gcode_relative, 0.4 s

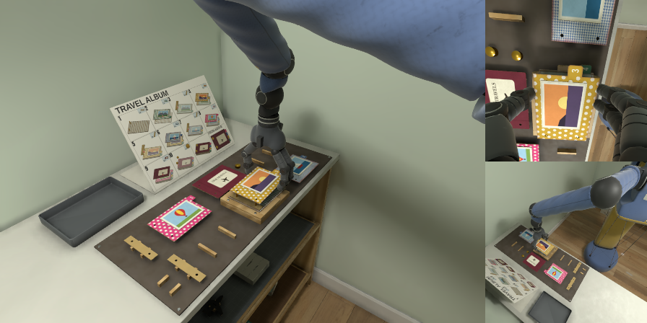R 523 -790 66, 0 2 -100, -94 33 1, 106, tips 0 -66 177, 15 62 178, -15 62 178. Base. Camera 358 16 633, 24 -81 -53, -96 -29 0

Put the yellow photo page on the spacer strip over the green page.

G91 G1 X1.2 Y1.2 Z-9.6 A0.0 B0.0 C0.0 S90.5
